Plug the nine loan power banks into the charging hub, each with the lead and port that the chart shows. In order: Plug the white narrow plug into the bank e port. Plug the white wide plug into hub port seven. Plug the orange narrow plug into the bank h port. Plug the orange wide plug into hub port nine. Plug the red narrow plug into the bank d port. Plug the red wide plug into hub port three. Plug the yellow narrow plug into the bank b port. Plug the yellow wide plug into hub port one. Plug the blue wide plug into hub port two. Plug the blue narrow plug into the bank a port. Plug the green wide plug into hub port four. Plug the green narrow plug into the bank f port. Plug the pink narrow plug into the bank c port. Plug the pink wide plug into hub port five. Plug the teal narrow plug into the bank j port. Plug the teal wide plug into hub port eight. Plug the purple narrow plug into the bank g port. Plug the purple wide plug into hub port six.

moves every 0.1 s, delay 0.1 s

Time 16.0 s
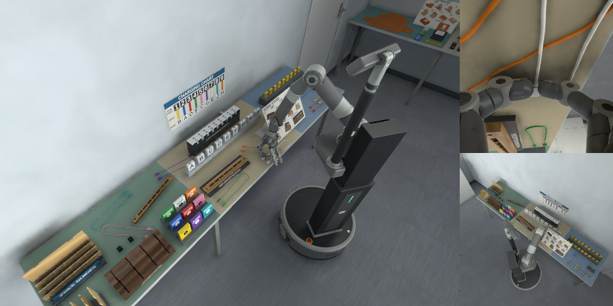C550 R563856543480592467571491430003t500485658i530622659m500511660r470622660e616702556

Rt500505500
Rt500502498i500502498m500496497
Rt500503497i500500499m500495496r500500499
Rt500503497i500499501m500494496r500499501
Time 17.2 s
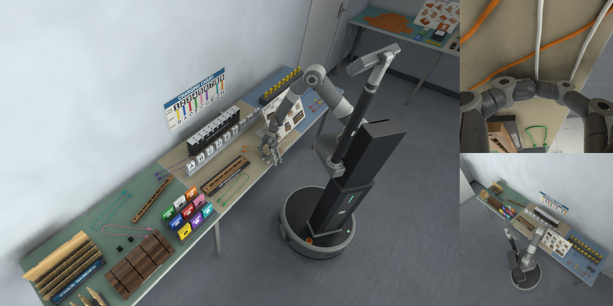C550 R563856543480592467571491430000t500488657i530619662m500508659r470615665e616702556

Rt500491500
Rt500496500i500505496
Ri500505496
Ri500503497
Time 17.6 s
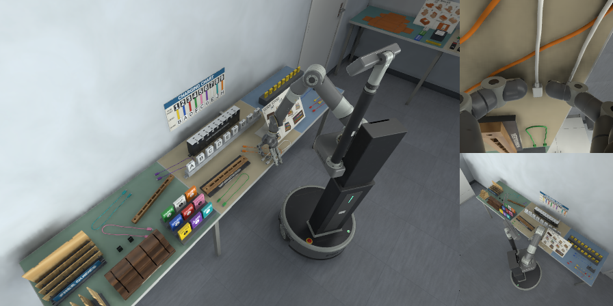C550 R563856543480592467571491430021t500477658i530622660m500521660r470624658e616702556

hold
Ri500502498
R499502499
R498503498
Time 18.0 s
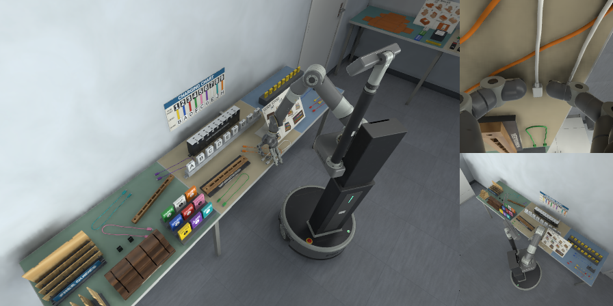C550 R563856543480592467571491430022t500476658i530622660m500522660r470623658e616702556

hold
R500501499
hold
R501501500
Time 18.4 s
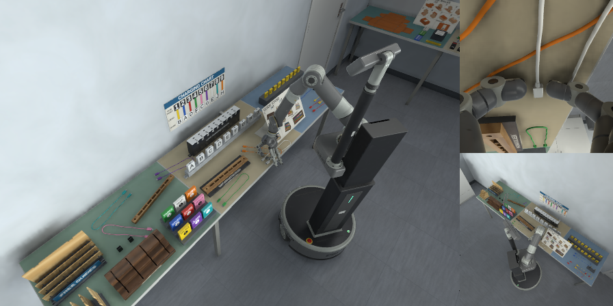C550 R563857543480592467571491430022t500476657i530623659m500522660r470623658e615703556

Rt500500501
R501500499
R502499499500500499500
R502500498
R502501498
hold
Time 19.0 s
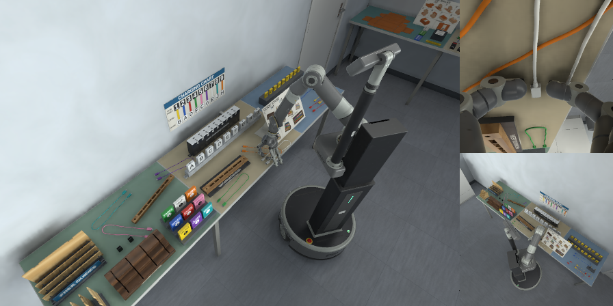C550 R563857542481592467571490430022t500476658i530623659m500522660r470623658e615702556

hold
R500502499
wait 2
Rt500504500i500502498m500495499
hold
Rt500504500m500495500
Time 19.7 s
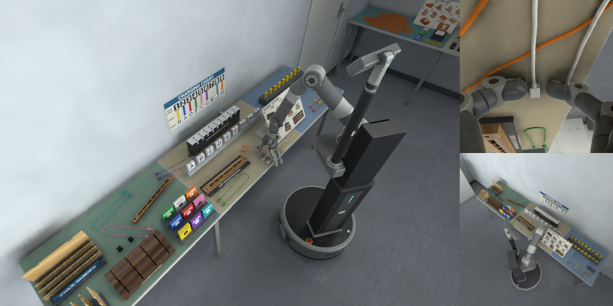C550 R564857542480593467571491430019t500478658i530623659m500520660r470623658e615702556

Rt500503500m500495500
Rt500503500m500495500
Rm500495500
Rt500503501m500495500
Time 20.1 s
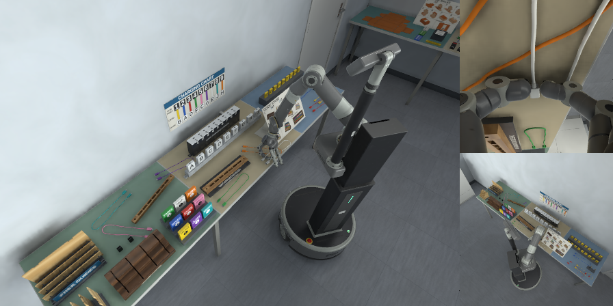C550 R564857542481592467571490430009t500482657i530622659m500514660r470623658e615702556

Rt500503501m500495500
Rt500499500m500499499r500501499
Rt500503498i500500499m500493495r500499501
R500501500t500506496i500496503m500488492r500495504
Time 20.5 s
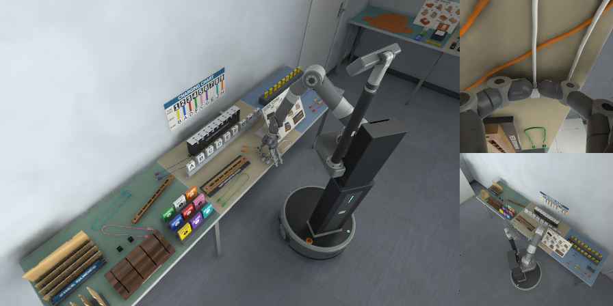C550 R564857542481592467571490430006t500483658i530622659m500512661r470623658e615702556

Rt500508495i500493506m500485491r500492507
Ri500493505r500491507
Rt500509495i500495504m500484491r500492506
Ri500496503r500492506
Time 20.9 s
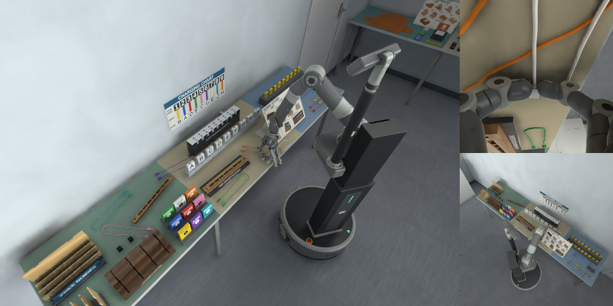C550 R564857542481592467571490430006t500483657i530612667m500512660r470615665e615702556

Ri500494504r500492505
Ri500497502
R500496500
R498483498i500499501r500496502
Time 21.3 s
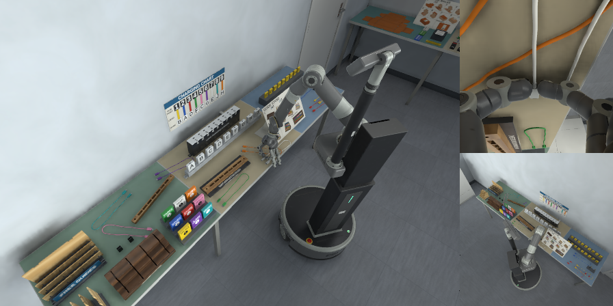C550 R564857542481592467571490430006t500483658i530607671m500511660r470606671e615702556

R494470495501499502500t500507496i500498501m500488493r500494503
R489464489505495506500t500505498m500492496r500494503
R487464486509491509500t500504498i500499500m500493496r500494503
R486468486513487513500i500498501r500495502
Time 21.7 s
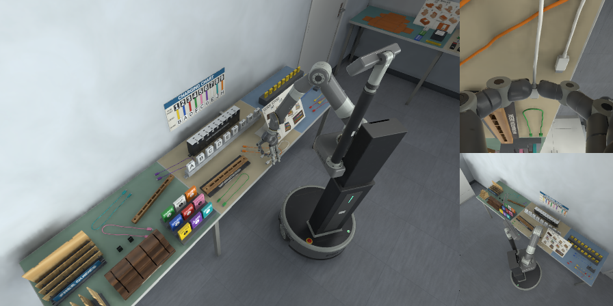C550 R560844539476593471575498434006t500483658i530605672m500511660r470600674e620694549

R487472486516485516500t500505497i500497502m500492495
R489474488518485516500t500506496i500495502m500490494r500497501
R491474490520485516500t500507496i500497501m500488494
R491474490521485515500t500508495m500487492e523490508
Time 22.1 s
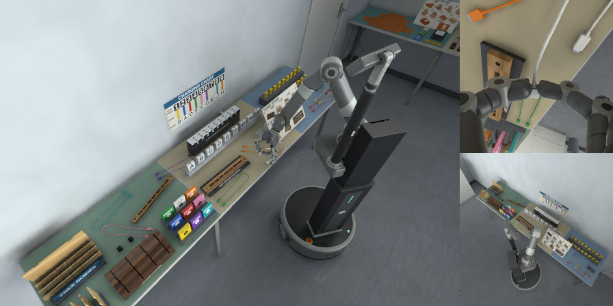C550 R554832534460591488584531456006t500482658i530601674m500511660r470595676e630684545

R492473491522486513500t500509495i500496502m500486492e516488492
R492473490523488512500t500510494i500495502m500485491e510487477
R492472491524489510500e507487469
R493472492525490508500i500496501e506488464
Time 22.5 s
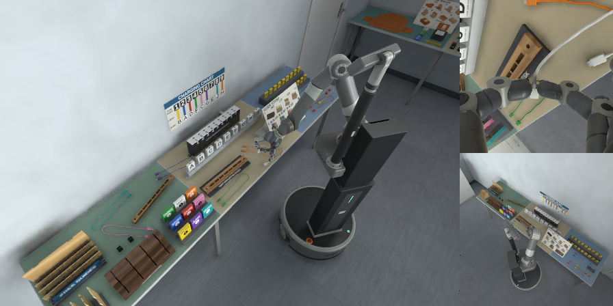C550 R550820530444582508582557489006t500483658i530597675m500511660r470595676e638679542

R493472493527492505500e504490462
R493471492528494502500e503493465
R493470493527496499500
R494470494527498496500
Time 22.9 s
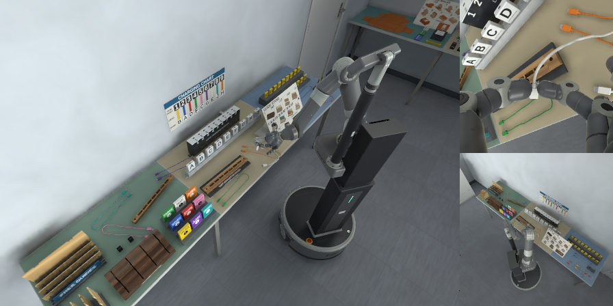C550 R547806527437571531577559523006t500483658i530594676m500511660r470595676e640675527

R494470495526499493500
R493468495526499489500
R493466496526500486500
R493464496524501483500
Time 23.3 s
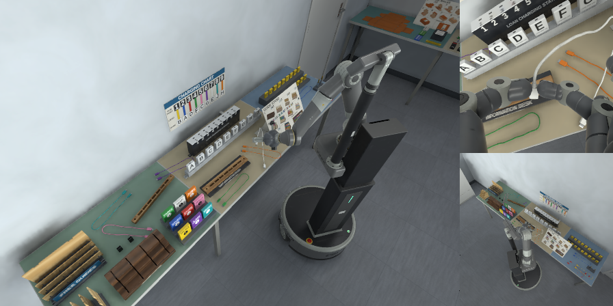C550 R544792526444561555582535545006t500483658i530594676m500511660r470595676e640674518

R493460496522501481500
R493455498519500478500
R493451499516500477500
R494451501511500478500
